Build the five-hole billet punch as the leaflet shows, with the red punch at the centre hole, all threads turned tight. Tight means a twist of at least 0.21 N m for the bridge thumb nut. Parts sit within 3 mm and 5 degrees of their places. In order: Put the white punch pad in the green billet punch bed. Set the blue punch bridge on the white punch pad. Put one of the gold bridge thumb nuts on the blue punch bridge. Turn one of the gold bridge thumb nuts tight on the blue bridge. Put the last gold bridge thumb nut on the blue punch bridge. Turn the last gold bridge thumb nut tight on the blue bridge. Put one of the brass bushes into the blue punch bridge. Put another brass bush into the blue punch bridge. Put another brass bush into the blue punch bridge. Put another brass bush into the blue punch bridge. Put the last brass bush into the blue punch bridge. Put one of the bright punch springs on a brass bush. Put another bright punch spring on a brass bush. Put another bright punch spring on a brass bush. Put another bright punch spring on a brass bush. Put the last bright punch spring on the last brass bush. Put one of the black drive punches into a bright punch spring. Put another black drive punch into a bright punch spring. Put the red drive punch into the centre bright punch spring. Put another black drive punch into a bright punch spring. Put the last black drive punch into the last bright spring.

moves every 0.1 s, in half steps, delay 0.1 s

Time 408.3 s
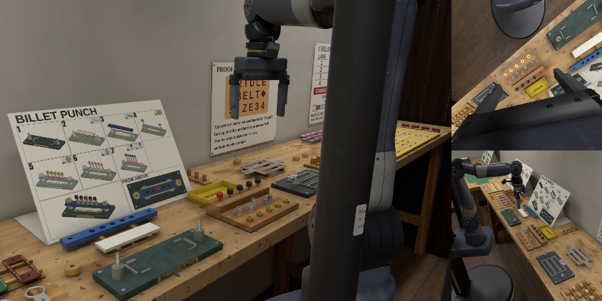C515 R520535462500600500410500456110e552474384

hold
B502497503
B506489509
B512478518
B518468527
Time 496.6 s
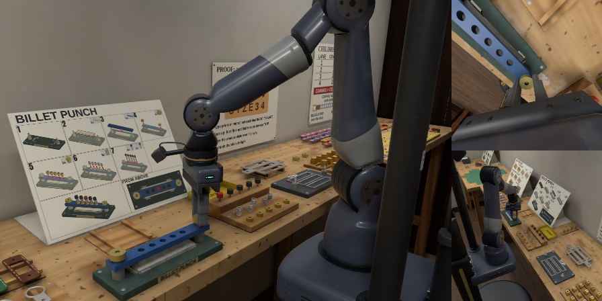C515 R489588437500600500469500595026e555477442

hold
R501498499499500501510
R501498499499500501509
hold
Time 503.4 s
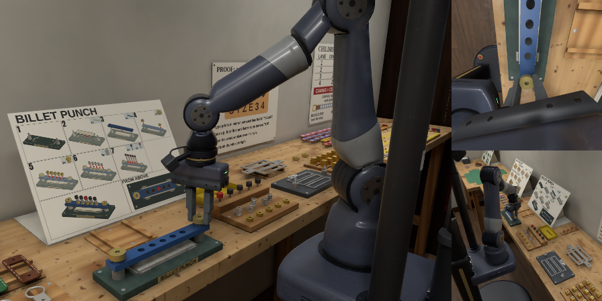C515 R489588437500600500419500558026e555477442

R501498499500592500500
R501498499500570500500
R501498499500542500500
hold
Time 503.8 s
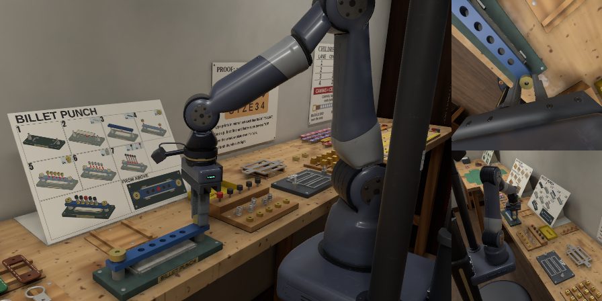C515 R489588437500600500467500594026e555477442

hold
hold
R501498499500500500510
R501498499500500500509
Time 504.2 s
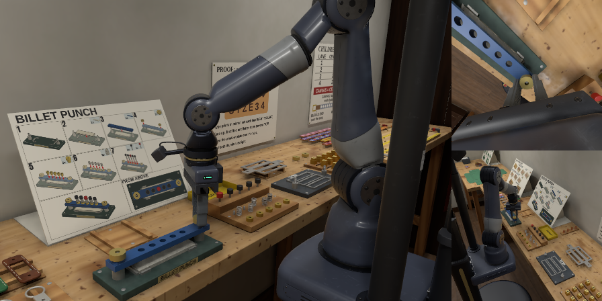C515 R489588437500600500470500595027e555477442

hold
hold
R501498501499486501500
R501498501499460501500
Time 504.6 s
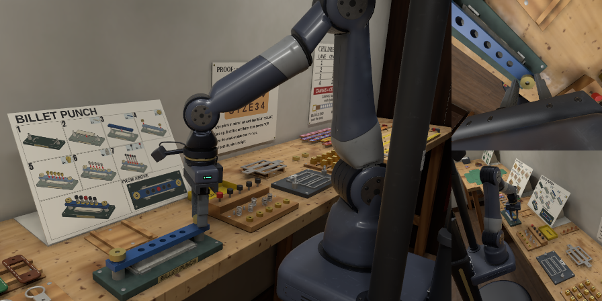C515 R489587436500600500468500595035e555477442

R501500501500432500500
R501500501500408500500
R501500501500394500500
R501498501501390501500
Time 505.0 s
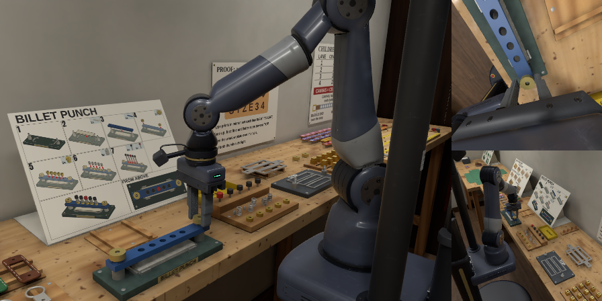C515 R489587436500600499422500563035e555477442

R501498501501390501500
R501498501500388500500
R501500501500390500500
R501500501500388500500
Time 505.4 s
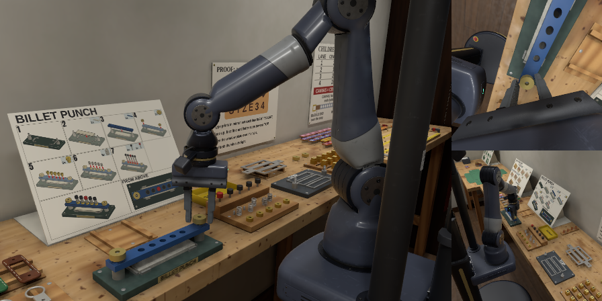C515 R489587436500600500401500485035e555477442

R501500501500388500500
R501498501500390500500
R501498501500392500500
R501500501500390500500
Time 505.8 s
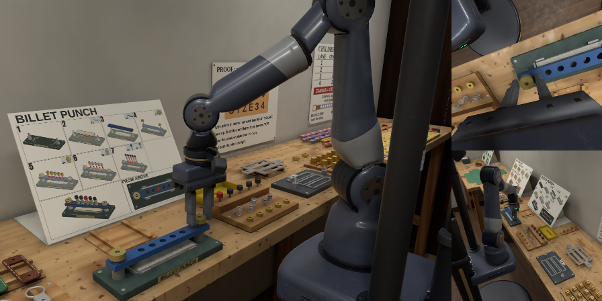C515 R489587436500600500446500416035e555477442

R501500501500390500500
R501498501500390500500
R501498501501390501500
R501500501501390501500
